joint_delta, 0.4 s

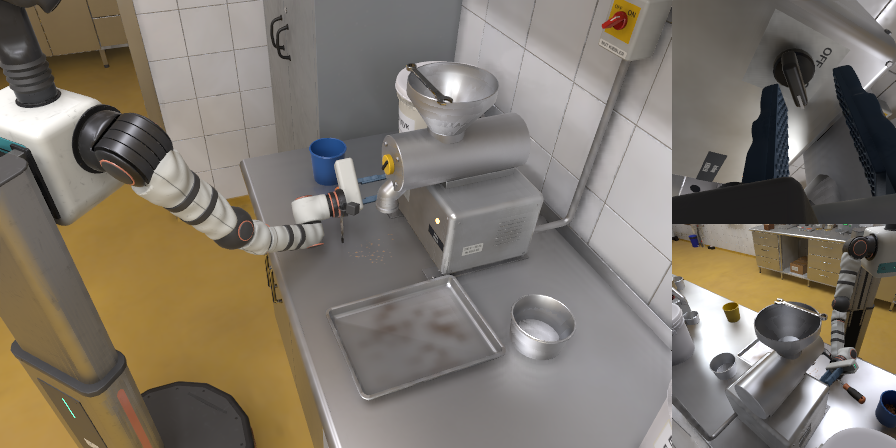R joints 20 16 38 -113 -48 4, 551 -433 983, 65 -76 8, 50 50 71, 34. Torso joints 894. Camera -430 -805 1787, 67 35 -66, 46 -89 -1

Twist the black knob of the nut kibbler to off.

R602501332423457584494
